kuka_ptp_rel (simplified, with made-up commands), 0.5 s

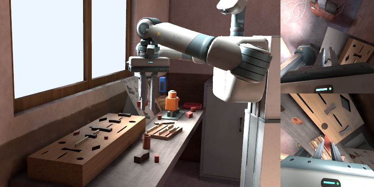R joints 91 42 -88 127 -88 91 -114, 475 -167 190, 0 0 -100, 33 -94 0, 28. L joints 95 71 -77 108 97 -105 -47, 521 460 288, 0 0 -100, 100 10 0, 21. Torso joints 698. Base. Camera 652 1609 528, -9 -98 -17, -100 9 2

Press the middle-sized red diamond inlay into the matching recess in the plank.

R: PTP_REL {A1 -0.07, A2 0.46, A3 0.04, A4 0.18, A5 -0.05, A6 -0.12, A7 -0.28}
R: GRIP(0.0)
L: PTP_REL {A1 0.16, A2 -0.23, A3 0.04, A4 0.31, A5 0.07, A6 -0.20, A7 0.54}
SET_base({forward 20.8, left 127.6, turn_left 9.68})
